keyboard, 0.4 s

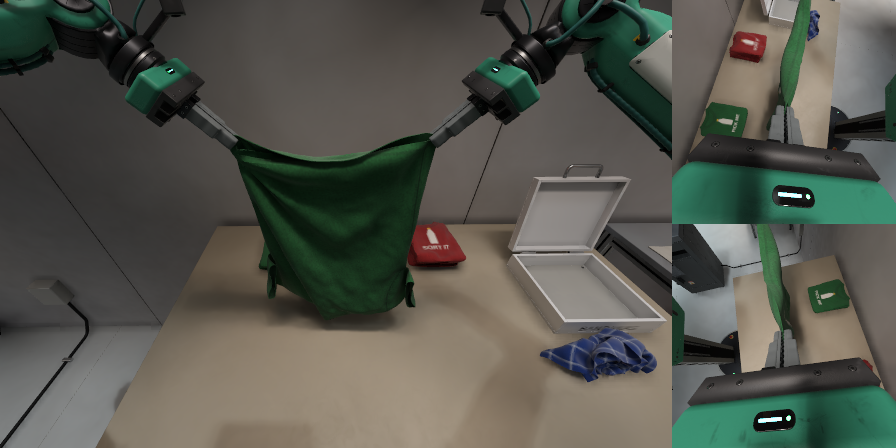R 165 151 420, -67 74 6, 4 -4 100, 2. L -172 152 416, 67 74 8, 6 5 -100, 2. Base. Head 0 38. Camera 1497, 0 62 79, 100 0 0

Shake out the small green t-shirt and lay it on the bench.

R> a3 x2 L> a3 B 0 -14 0.0
